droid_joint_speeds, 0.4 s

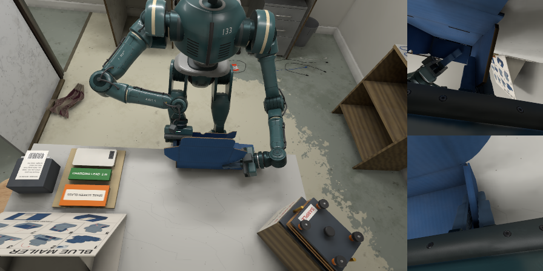R joints 64 37 -89 118 23 -82 86, 485 -103 837, 67 0 -74, 0 -100 0, 11. L joints 35 21 -20 71 93 -84 104, 529 93 849, 0 -92 -40, 100 0 0, 3. Torso joints 352. Base. Camera 908 -82 1687, -52 9 -85, 0 99 10

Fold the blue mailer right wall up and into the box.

[0.00, 0.00, 0.00, 0.01, -0.01, 0.00, 0.00, 0.96, 0.01, 0.01, 0.01, 0.00, 0.01, -0.02, -0.01, 0.88, 0.000, 0.000, 0.000, 0.000]
